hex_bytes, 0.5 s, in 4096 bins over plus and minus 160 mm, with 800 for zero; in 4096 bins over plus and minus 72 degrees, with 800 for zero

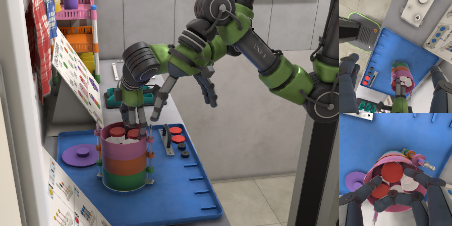R -91 601 1074, 1 100 -3, 47 -3 -88, 20, tips 0 -36 145, 12 25 148, -12 -22 98. L 43 455 929, 0 100 0, -84 0 -54, 126, tips 0 79 143, 12 -78 144, -12 -79 144. Base. Camera 761, 1 45 89, 100 -2 0

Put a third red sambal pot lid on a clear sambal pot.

9546425EC8008037F3D4B80082080A8007FA7F1800800800804804802800800800000800800800800800800800800800800800800
